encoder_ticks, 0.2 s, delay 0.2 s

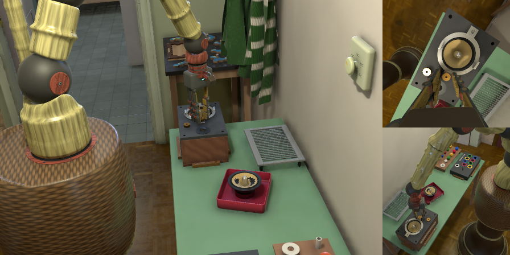R joints -37 28 38 85 0 29 -76, 485 346 155, 0 0 -100, 92 40 0, 32. Torso joints 371. Base. Camera 187 -1089 956, 15 85 -50, 97 -22 -7
1624,2366,2476,3013,2046,2383,1183,32,371,0,0,2048

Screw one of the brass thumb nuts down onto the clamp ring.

1623,2365,2475,3014,2042,2382,571,32,371,0,0,2048
